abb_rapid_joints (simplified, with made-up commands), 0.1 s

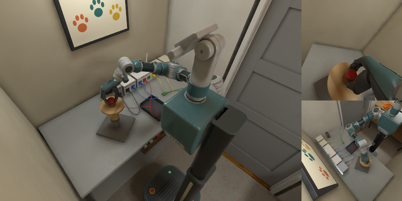R joints 67 21 -62 104 72 -74 18, 475 126 259, -15 10 -98, 50 86 1, 25, tips 15 26 124, 25 68 125, 7 65 124, -10 41 57, -22 41 51. Torso joints 767. Base. Camera -142 439 961, 48 -49 -73, -70 -71 2
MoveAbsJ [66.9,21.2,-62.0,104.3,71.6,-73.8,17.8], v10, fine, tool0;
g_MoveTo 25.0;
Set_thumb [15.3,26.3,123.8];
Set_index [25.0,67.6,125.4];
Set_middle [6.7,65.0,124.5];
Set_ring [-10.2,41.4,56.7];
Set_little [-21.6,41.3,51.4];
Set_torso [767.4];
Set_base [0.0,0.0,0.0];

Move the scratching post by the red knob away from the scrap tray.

MoveAbsJ [69.1,20.8,-60.7,104.4,73.2,-75.7,19.0], v100, fine, tool0;
g_MoveTo 10.5;
Set_thumb [19.4,64.5,106.8];
Set_index [21.2,45.6,118.1];
Set_middle [5.6,47.8,117.1];
Set_ring [-10.1,43.3,55.8];
Set_little [-21.3,41.4,51.3];
Set_base [0.1,0.0,0.0];
